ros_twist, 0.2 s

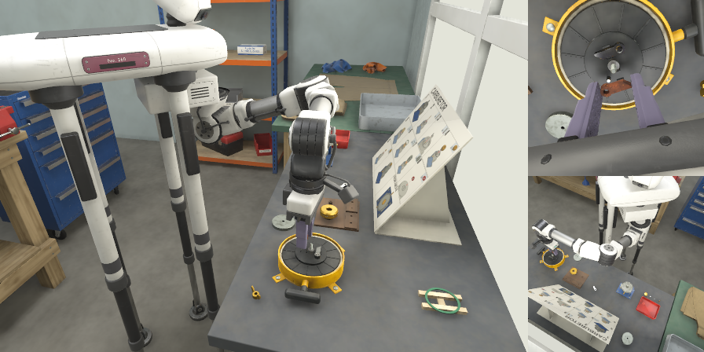R 240 -552 71, -1 0 -100, -76 -65 1, 32. Base. Camera -81 -1014 526, 39 78 -48, 89 -46 -3

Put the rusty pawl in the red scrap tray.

twist: {linear: {x: 0.058, y: 0.056, z: 0.162}, angular: {x: 0.00, y: 0.00, z: 0.00}}
gripper: {position: 0.026}
cmd_vel: {linear: {x: 0.000, y: 0.000}, angular: {z: 0.00}}
